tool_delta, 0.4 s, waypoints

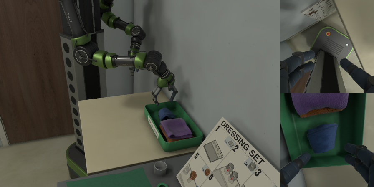R 138 631 1015, 0 100 0, -96 0 -29, 63, tips 0 -41 146, 12 40 147, -12 40 147. L -24 628 1354, -1 100 0, -29 0 -96, 46, tips 0 32 146, 12 -31 146, -12 -31 147. Base. Camera 1564, 1 50 86, 100 -2 0

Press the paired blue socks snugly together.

R455575443499500500501t500500500i500500500m500500500 L500500500500500500501t500500500i500500500m500500500 B500500500
